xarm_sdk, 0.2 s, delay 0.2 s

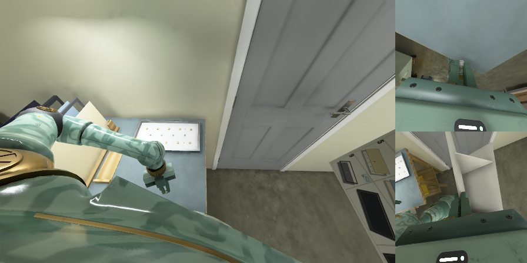R 324 -463 457, 39 19 -90, 26 -96 -9, 3. L 184 214 89, -26 -22 -94, 65 -76 0, 11. Base. Head 22 51. Camera 88 28 679, 58 24 -78, 37 -93 0
right.set_servo_cartesian([323.8, -463.0, 457.2, -174.2, -25.0, 12.4])
right.set_gripper_position(21)
left.set_servo_cartesian([184.0, 213.6, 88.5, 179.9, 19.8, 40.5])
left.set_gripper_position(83)
base.move(0.0, 0.0, 0.0)
head.move(22.0, 51.1)

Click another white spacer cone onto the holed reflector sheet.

right.set_servo_cartesian([323.4, -462.9, 458.2, -174.4, -25.0, 12.5])
right.set_gripper_position(2)
left.set_servo_cartesian([224.8, 245.0, 114.8, 180.0, 19.8, 56.9])
left.set_gripper_position(0)
base.move(0.0, 0.1, 0.0)
